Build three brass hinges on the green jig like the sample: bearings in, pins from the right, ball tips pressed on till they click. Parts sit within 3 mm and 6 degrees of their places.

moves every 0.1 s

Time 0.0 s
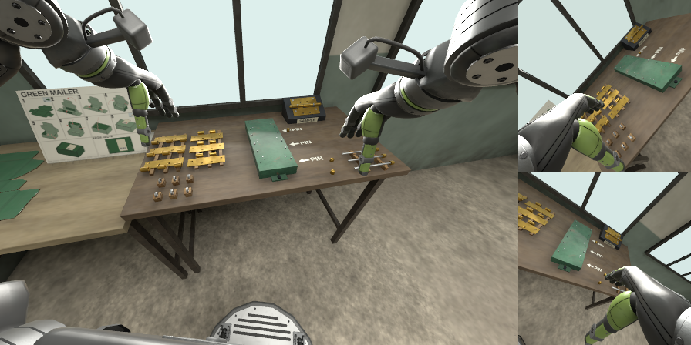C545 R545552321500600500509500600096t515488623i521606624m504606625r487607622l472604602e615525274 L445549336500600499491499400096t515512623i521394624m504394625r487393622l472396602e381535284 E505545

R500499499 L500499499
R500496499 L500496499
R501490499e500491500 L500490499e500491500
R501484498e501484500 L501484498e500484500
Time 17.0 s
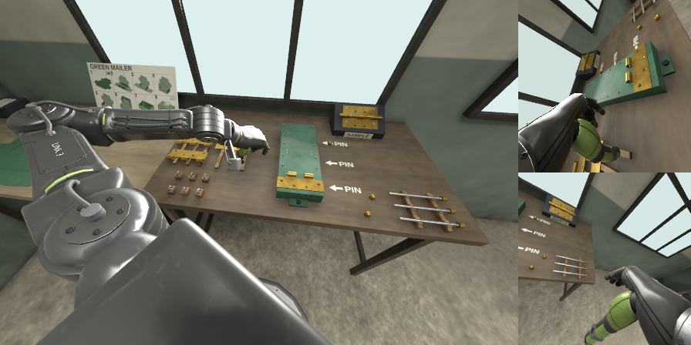C550 R617551261500600500560500580096t515488623i521606624m504606625r487607622l472604602e619539175 L491602355495596527411508455046t515495625i515412626m506457574r490460566l479461559e398552322 E537550

L459501513495483497500
L458501513496483497500
L458502514496482497500
L458502514495482497500e483500472
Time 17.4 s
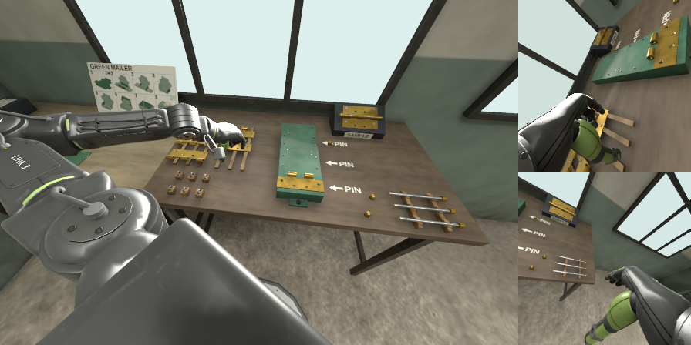C550 R617551261500600500560500580096t515488623i521606624m504606625r487607622l472604602e619539175 L473603361494598519427508433048t515497625i515410626m506457574r490460566l479461560e389550308 E537550

L458501514495483497500
L459501514495483497500
L459501514495483498500
L459501514496483498500
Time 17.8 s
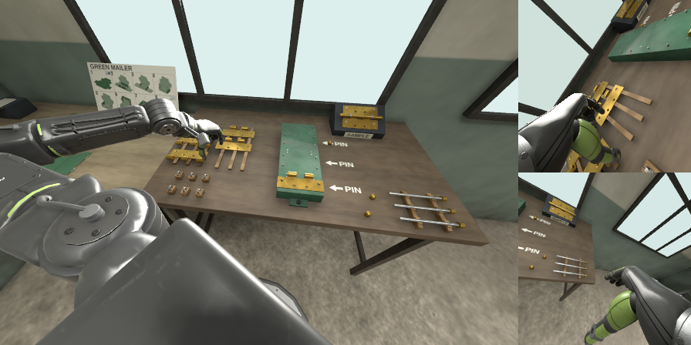C550 R617551261500600500560500580096t515488623i521606624m504606625r487607622l472604602e619539175 L455604366494599510447505416048t515497625i515410626m506457574r490460566l479461560e384549298 E537550

L458501514496482497500
L458501514496482497500e496500486
L458501514496483497500e497501488
L459503513495483497500e497500490
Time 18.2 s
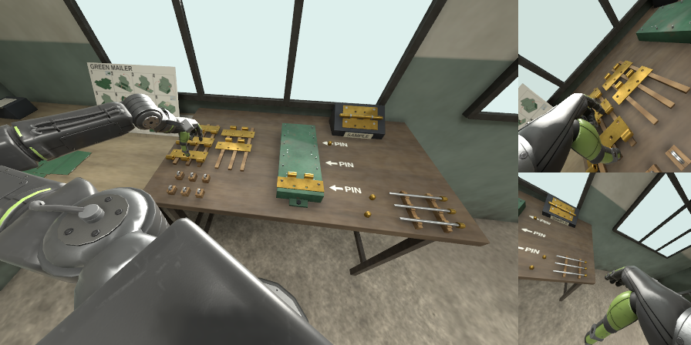C550 R617551261500600500560500580096t515488623i521606624m504606625r487607622l472604602e619539175 L437605372498600502471502404048t515497625i515410626m506457574r490460566l479461560e382548291 E537550

L461509512495483498500e498500494
L467515511496486498500e500499499
L481521507498492499500e500500501
L493520503500497500500e500502502
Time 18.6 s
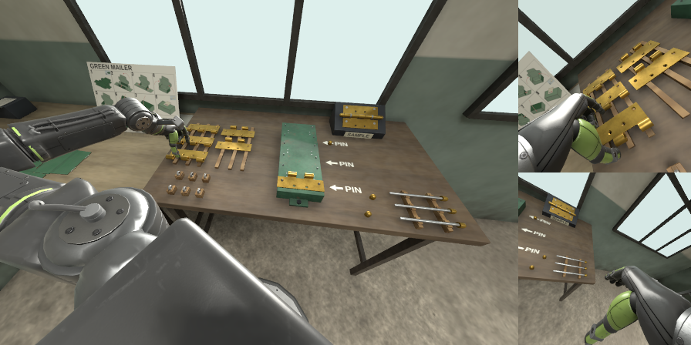C550 R617550261500600500560500580096t515488623i521606624m504606625r487607622l472604602e619539175 L425612375500600497487497401048t515497625i515410626m506457574r490460566l479461560e382548289 E537550

L500511501
hold
hold
hold
hold
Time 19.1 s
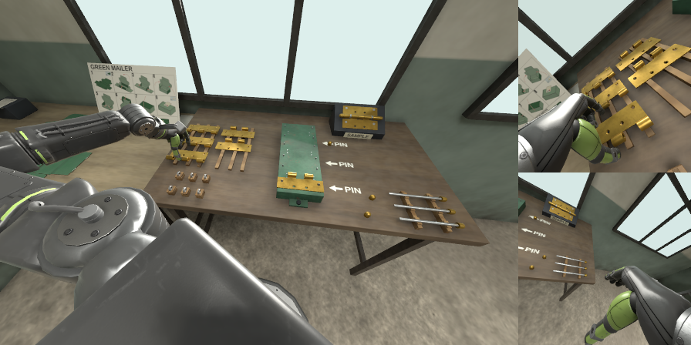C550 R617551261500600500560500580096t515488623i521606624m504606625r487607622l472604602e619540175 L425615376500600498487498401048t515497625i515410626m506457574r490460566l479461560e382549290 E537550

hold
L501499500
L502499500
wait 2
L502507500500499500500
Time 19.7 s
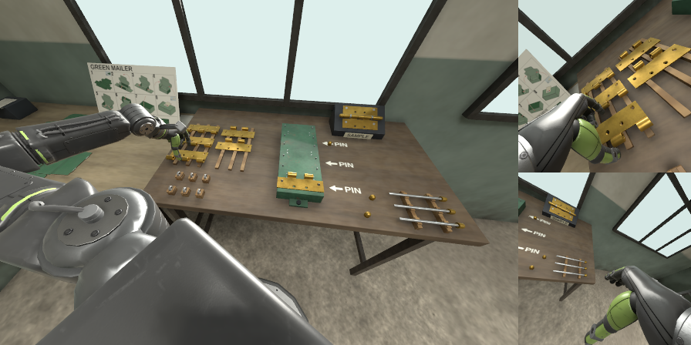C550 R617551261500600500560500580096t515488623i521606624m504606625r487607622l472604602e619540175 L426615376500600498487498401048t515497625i515410626m506457574r490460566l479461560e382549290 E537550

L503516500
L503519501
L501517501
L501510500
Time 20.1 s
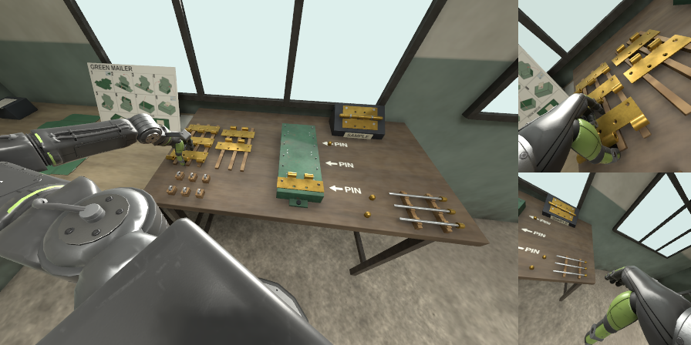C550 R617551261500600500560500580096t515488623i521606624m504606625r487607622l472604602e619540175 L426623376500600498488498401048t514497624i515410626m506457574r490460566l479461560e383550293 E537550

hold
Li500499500
hold
hold
L501497500t502500500
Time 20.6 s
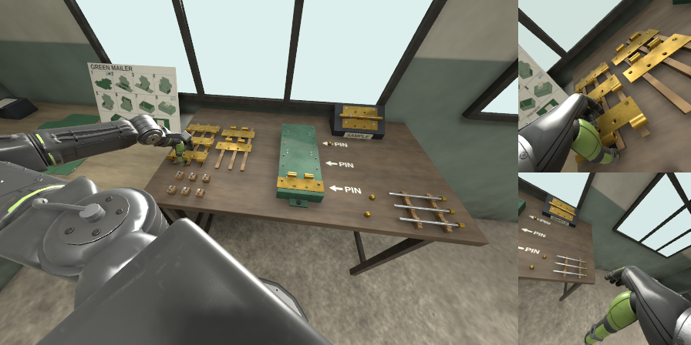C550 R617551261500600500560500580096t515488623i521606624m504606625r487607622l472604602e619540175 L426623376500600498488498401048t514497624i515410626m506457574r490460566l479461560e383550293 E537550

L501495500t501497500i500502500
Lt501495500i500505500m500500499r500500499l500500499
Lt502489500i501511500m500500497r500500497l500500497
Lt501484500i501515500l501500497
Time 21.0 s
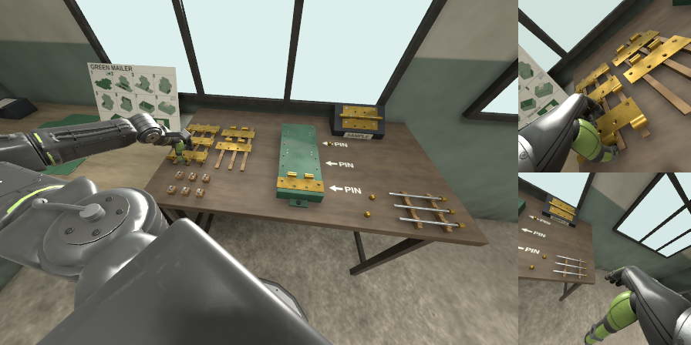C550 R617551261500600500560500580096t515488623i521606624m504606625r487607622l472604602e619540175 L426622376500600498488498401039t515490624i515416626m506457572r490460564l479461558e382549293 E537550

Lt501484499i501514499m500500497r500500497
Lt501485498i501515498m500500497r500500497l501499497
Lm500500497r500500497
Li501515498m500500497r500500497l500500498
Lt502485499m500500497r500500497l500500498
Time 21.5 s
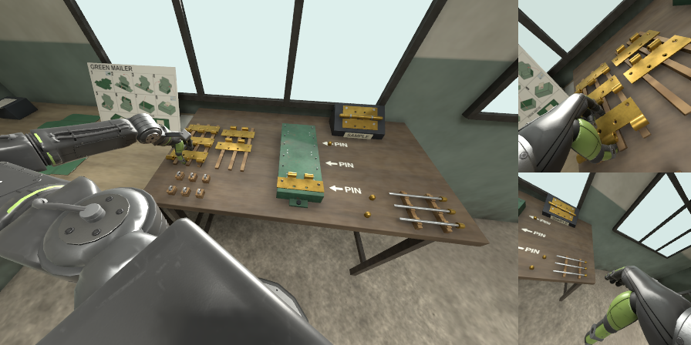C550 R617551261500600500560500580096t515488623i521606624m504606625r487607622l472604602e619539175 L426622376500600498488498401037t514489624i515418625m506456568r490460560l479460554e383549293 E537550

hold
Lm500500497r500499498l500499498
L501497500
L501485499
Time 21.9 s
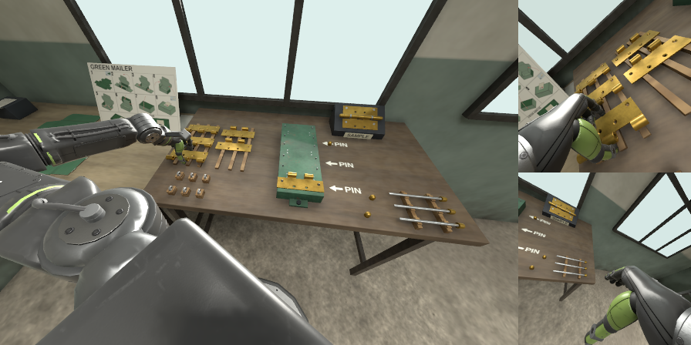C550 R617551261500600500560500580096t515488623i521606624m504606625r487607622l472604602e619539175 L427621376500600498488498401037t515489624i515418625m506456565r491459558l479459552e383549293 E537550

L502471499m500499498r499499499l500499499
L506459498e499501494
L514454496
L530464492t500485499r500499499
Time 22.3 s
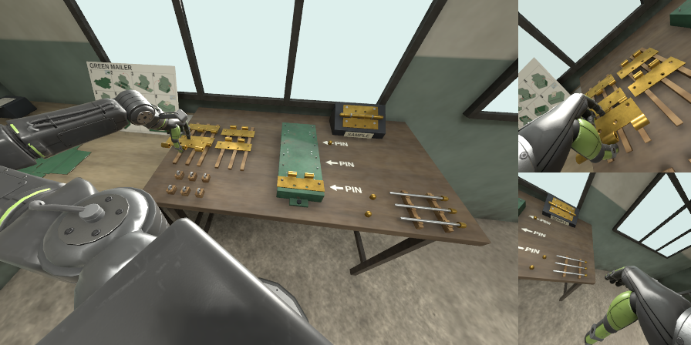C550 R617550261501600500560500580096t515488623i521606624m504606625r487607622l472604602e619539176 L431604375500600498488498401037t515489624i515417625m506455563r490459557l478458551e382548290 E537550

L545479489
L552492487499500501500
L553497487
L553499487
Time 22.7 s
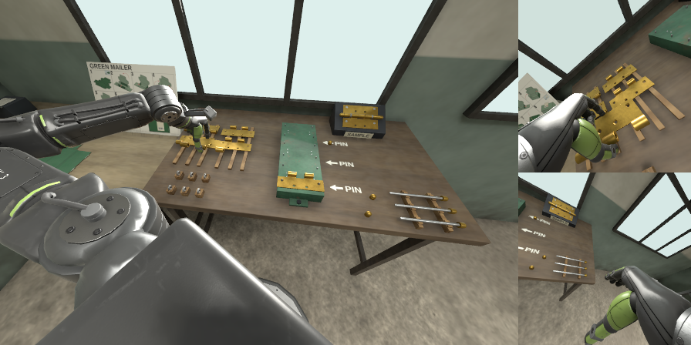C550 R617550261500600500560500580096t515488623i521606624m504606625r487607622l472604602e619539175 L452601369499600497488497401037t515489625i515417625m506455563r490458556l478458551e385548301 E537550

L553499487
L552499486
L552499486
L553499486
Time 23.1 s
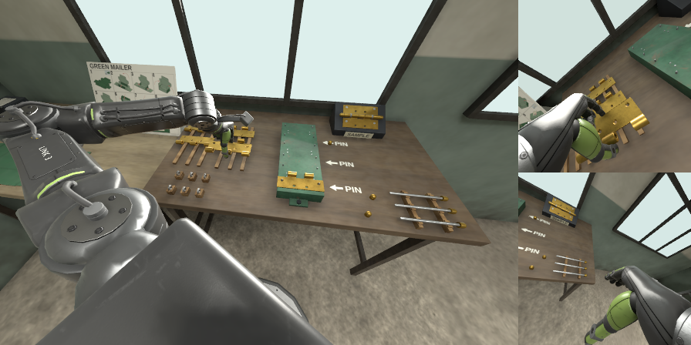C550 R617550261500600500560500580096t515488623i521606624m504606625r487607622l472604602e619539175 L475601364499600497488497401037t515489625i515417625m506455563r490458556l478458551e396551318 E537550

L553498486e541504543
L552498487e545502541
L552498487e549502537
L552499486e552505533
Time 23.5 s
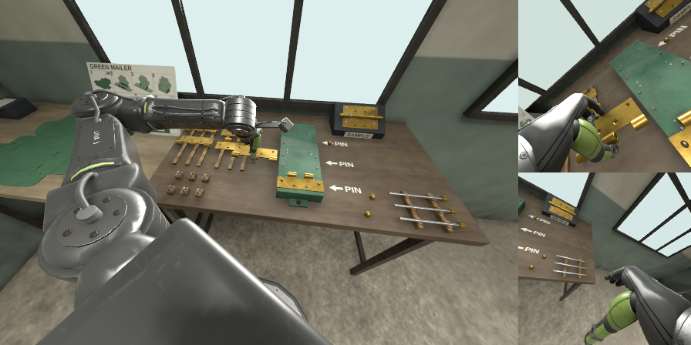C550 R617551261500600500560500580096t515488623i521606624m504606625r487607622l472604602e619539175 L497602358499600497488497401037t515489625i515417625m506455563r490458556l478458551e415553336 E537550

L552498485e556502529
L552499486
L551498486
L551497486
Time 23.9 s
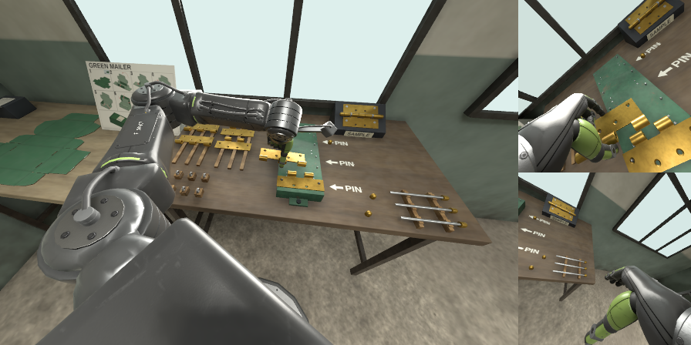C550 R617550261500600500560500580096t515488623i521606624m504606625r487607622l472604602e619539176 L520601352499600498488497401037t515489625i515417625m506455563r490458556l478458551e440553346 E537550

L547500486
L533507490
L517513494
L505510498
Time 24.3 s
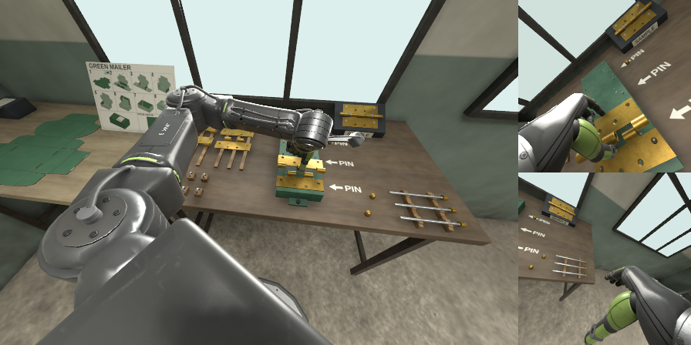C550 R617550261500600500560500580096t515488623i521606624m504606625r487607622l472604602e618539176 L532605349499600498488497401037t515489625i515417625m506455563r490458556l478458551e456556348 E537550

hold
L498499500
hold
hold
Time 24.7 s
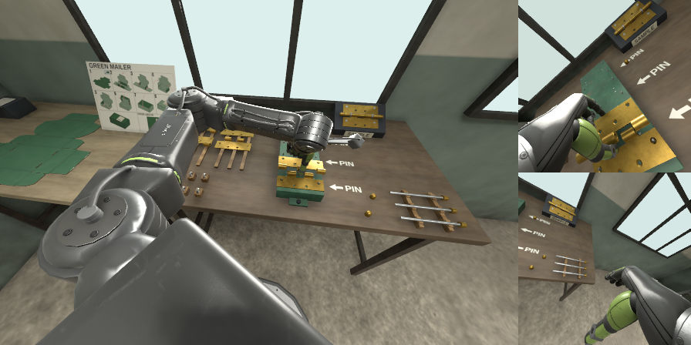C550 R617550261500600500560500580096t515488623i521606624m504606625r487607622l472604602e619539175 L533605349499600498488498401037t515489625i515417625m506455563r490458556l478458551e457557348 E537550

Lt499485498i502515499r500499499
L498498500
L497498499
hold
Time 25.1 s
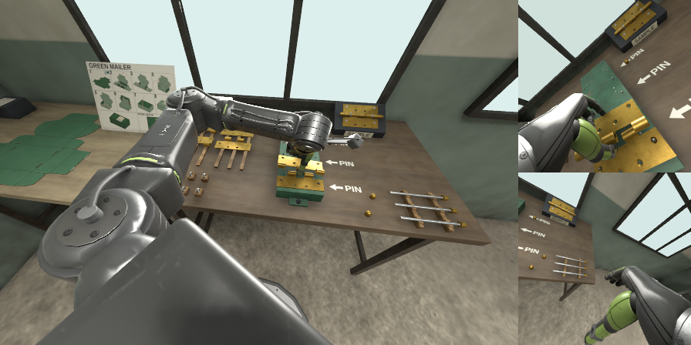C550 R617550261500600500560500580096t515488623i521606624m504606625r487607622l472604602e619539175 L532605349499600498488498401037t513488624i516417625m506455563r490457556l478458551e456557348 E537550

hold
Lt502486499
hold
L500499500500499501500
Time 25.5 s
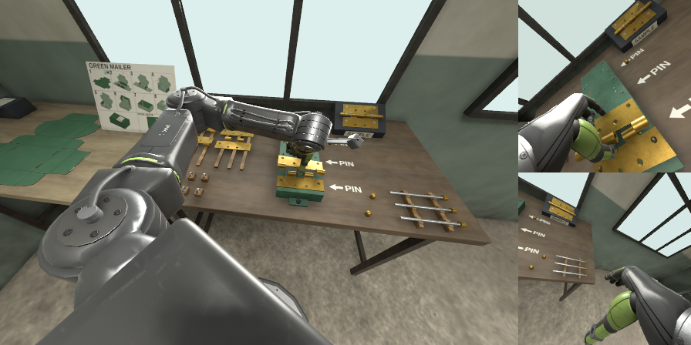C550 R617550261500600500560500580096t515488623i521606624m504606625r487607622l472604602e619539175 L532605349499600498488498401037t514488624i516417626m506455563r490457556l478458551e456557348 E537550

L501501500502497503500
L501503499503497503500
L500504499502498502500
L499504500
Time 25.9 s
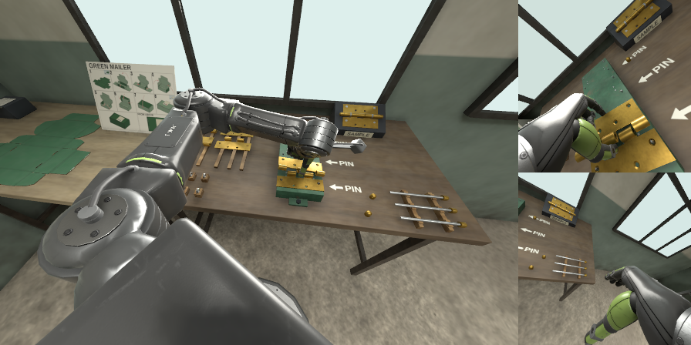C550 R617550261500600500560500580096t515488623i521606624m504606625r487607622l472604602e618539176 L533607349495600500492500400037t514488624i516417626m506455563r490457556l478458551e460557348 E537550

L500502500500500499500
L500501500500500497500
L499501499499500493500t502485499
L497502500499500492500
